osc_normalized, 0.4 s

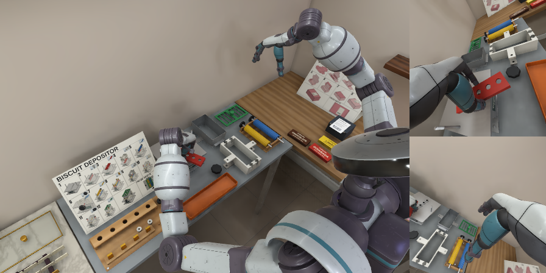R 623 -356 1397, 0 0 -100, 100 0 0, 119, tips 21 -14 152, 30 130 154, 6 130 155. L 718 20 990, 2 1 -100, -41 91 0, 29, tips 21 -23 153, 23 -89 155, 9 -56 79. Base. Camera 27 564 2052, 50 -47 -73, -66 -75 4

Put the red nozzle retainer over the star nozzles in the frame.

[0.000, 0.000, 0.000, 0.000, 0.000, 0.000, -1.00, 0.000, 0.000, 0.000, 0.000, 0.000, 0.000, 0.000, 0.000, 0.000, 0.370, -0.007, 0.007, -0.003, -0.003, -0.451, 0.76, 0.000, 0.000, 0.000, 0.000, 0.000, 0.000, 0.000, 0.000, 0.000, 0.000, 0.000, 0.000]
